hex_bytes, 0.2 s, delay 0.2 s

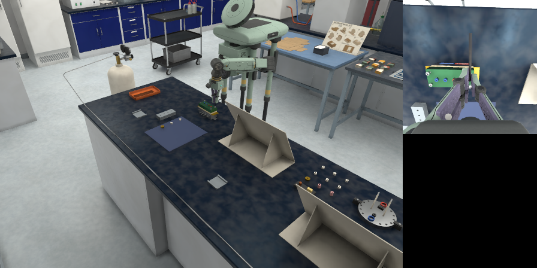R 95 900 1727, 0 100 0, 65 0 -76, 4. Base. Camera 1027, 0 56 83, 100 0 0

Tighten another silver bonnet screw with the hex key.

7FC7E180080680028FFF2800800800
